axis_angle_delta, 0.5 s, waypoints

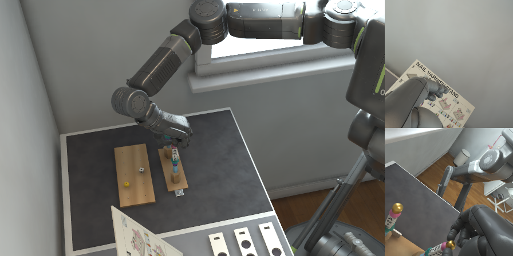R 387 -427 157, -1 0 -100, -87 49 1, 4, tips 17 32 106, 19 58 108, 6 43 74, -10 40 66, -22 39 59. L 511 106 386, -5 -98 -17, -100 5 1, 96, tips 15 12 123, 21 -106 124, 4 -106 125, -13 -107 122, -28 -104 102. Base. Camera 944 234 1088, -48 -51 -71, -73 69 0

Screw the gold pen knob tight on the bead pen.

right position: 0.1 -0.3 -0.1; rotation: -0.01 0.00 -1.00 57.3; gripper: 0.0; thumb: 0.1 0.7 -0.3; index: 0.1 -0.7 -0.4; middle: 0.1 0.0 -0.6; ring: 0.0 0.0 -0.5; little: 0.1 0.0 -0.3
left position: 0.0 -0.1 0.0; rotation: -0.94 -0.34 -0.07 0.1
base: 0.0 0.0 0.0
